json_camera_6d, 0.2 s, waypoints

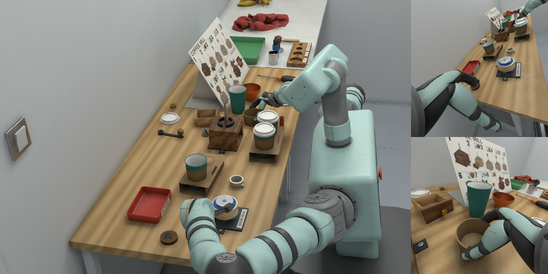R 196 -93 2252, -55 75 36, -16 -52 84, 68, tips 13 -1 105, 17 79 106, 4 81 106. L 1 256 1501, 35 68 65, 53 43 -73, 81, tips 12 11 103, 18 -89 104, 3 -90 105. Base. Camera 1182, -6 -84 -54
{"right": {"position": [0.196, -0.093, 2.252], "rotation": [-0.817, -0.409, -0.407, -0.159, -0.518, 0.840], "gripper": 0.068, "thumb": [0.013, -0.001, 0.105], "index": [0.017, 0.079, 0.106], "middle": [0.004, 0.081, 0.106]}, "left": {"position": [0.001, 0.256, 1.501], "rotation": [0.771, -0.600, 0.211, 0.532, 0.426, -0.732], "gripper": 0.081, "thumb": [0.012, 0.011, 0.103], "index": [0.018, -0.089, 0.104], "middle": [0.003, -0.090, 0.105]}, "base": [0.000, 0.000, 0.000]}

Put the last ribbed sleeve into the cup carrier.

{"right": {"position": [0.195, -0.093, 2.252], "rotation": [-0.815, -0.410, -0.410, -0.160, -0.520, 0.839], "gripper": 0.053, "thumb": [0.014, 0.007, 0.106], "index": [0.017, 0.072, 0.107], "middle": [0.004, 0.081, 0.106]}, "left": {"position": [0.000, 0.256, 1.501], "rotation": [0.771, -0.601, 0.211, 0.532, 0.426, -0.732], "gripper": 0.081, "thumb": [0.013, 0.011, 0.103], "index": [0.017, -0.090, 0.104], "middle": [0.003, -0.090, 0.105]}, "base": [0.000, 0.000, 0.000]}
